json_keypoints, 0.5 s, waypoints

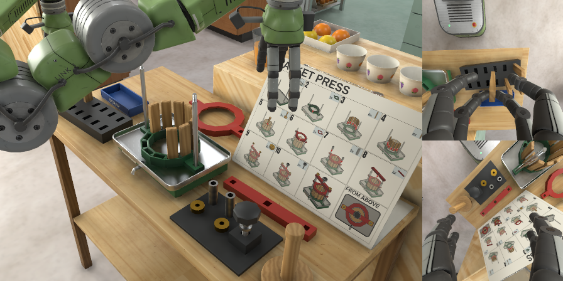R 570 -329 344, 0 0 -100, 64 77 0, 126, tips 18 -74 147, 18 74 147, -18 74 147, -18 -74 147. L 437 299 202, 0 0 -100, 6 100 0, 53, tips 18 34 147, 18 -34 147, -18 -12 148, -18 11 148. Base. Camera -6 -782 728, 55 60 -58, 74 -67 1
{"right": {"points": [569.9, -329.6, 464.1, 523.3, -385.4, 343.9, 616.7, -273.0, 344.4], "thumb": [18.4, -73.8, 146.7], "index": [18.4, 73.7, 146.7], "middle": [-18.4, 73.7, 146.7], "ring": [-18.4, -73.7, 146.7]}, "left": {"points": [436.4, 298.3, 321.6, 438.9, 335.1, 201.8, 434.6, 262.6, 201.4], "thumb": [18.5, 34.3, 146.7], "index": [18.4, -34.3, 146.6], "middle": [-18.4, -11.5, 148.0], "ring": [-18.4, 11.1, 148.0]}, "base": [0.0, 0.0, 0.000]}

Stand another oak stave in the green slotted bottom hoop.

{"right": {"points": [569.3, -330.5, 464.2, 522.9, -385.9, 343.8, 616.3, -273.6, 344.7], "middle": [-18.4, 73.6, 146.7]}, "left": {"points": [446.7, 183.2, 321.0, 461.4, 216.9, 201.1, 432.6, 149.7, 201.0], "index": [18.4, -34.9, 146.6], "middle": [-18.4, 6.3, 140.2], "ring": [-18.4, -6.8, 140.1]}, "base": [0.1, 0.0, 0.000]}
